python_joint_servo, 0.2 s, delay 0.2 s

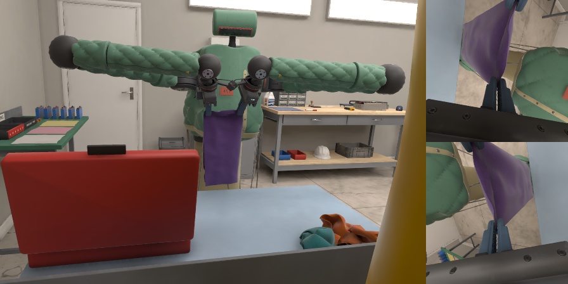R joints 106 60 -101 139 132 -86 -11, 402 -184 338, -55 14 -82, 83 -2 -56, 5. L joints 93 29 -86 129 127 -79 9, 403 -54 341, -55 -13 -82, -83 1 56, 4. Torso joints 755. Base. Camera 1623 -449 504, -95 23 -22, 22 97 4
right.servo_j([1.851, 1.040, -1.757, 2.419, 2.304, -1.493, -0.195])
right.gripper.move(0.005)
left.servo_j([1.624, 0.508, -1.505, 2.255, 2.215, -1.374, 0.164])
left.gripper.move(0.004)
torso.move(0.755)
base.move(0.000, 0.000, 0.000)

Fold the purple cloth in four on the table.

right.servo_j([1.786, 1.023, -1.805, 2.467, 2.252, -1.414, -0.169])
right.gripper.move(0.001)
left.servo_j([1.558, 0.529, -1.549, 2.312, 2.177, -1.336, 0.177])
left.gripper.move(0.001)
torso.move(0.758)
